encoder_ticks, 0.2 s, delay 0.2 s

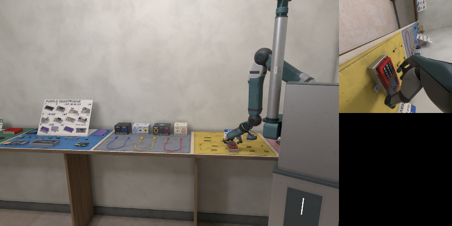R joints -81 47 135 -48 -49, 147 433 885, 50 22 -84, -46 88 -5, 35, tips 16 12 111, 15 82 112, 6 43 72. Torso joints 743. Base. Camera -1216 -21 1405, 80 56 -22, 57 -82 -1
1131,2583,3585,1504,1491,35,16,12,111,15,82,112,6,43,72,743,0,0,2048

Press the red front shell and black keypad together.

1146,2533,3592,1569,1601,36,16,11,112,16,82,112,6,44,74,743,0,0,2048
